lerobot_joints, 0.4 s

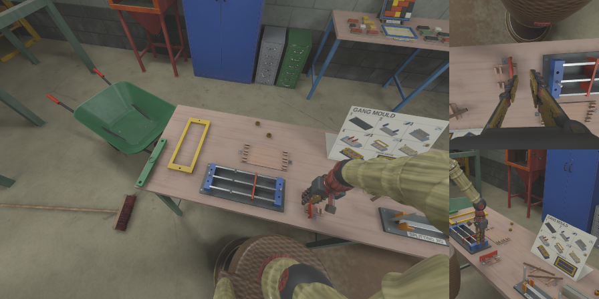R joints 13 -12 35 126 2 32 -18, 355 -68 127, 0 2 -100, -5 100 2, 28. Torso joints 255. Base. Camera 40 211 872, 51 16 -85, 30 -95 0
{"j1.pos": 12.9, "j2.pos": -12.0, "j3.pos": 34.7, "j4.pos": 125.8, "j5.pos": 2.2, "j6.pos": 31.5, "j7.pos": -17.8, "grip.pos": 21, "t1.pos": 254.9, "forward.pos": 0.0, "left.pos": 0.0, "turn_left.pos": 0.0}

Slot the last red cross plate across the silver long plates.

{"j1.pos": 19.0, "j2.pos": -8.4, "j3.pos": 37.0, "j4.pos": 123.5, "j5.pos": 0.5, "j6.pos": 27.6, "j7.pos": -22.5, "grip.pos": 21, "t1.pos": 254.9, "forward.pos": -0.1, "left.pos": 0.1, "turn_left.pos": 0.0}
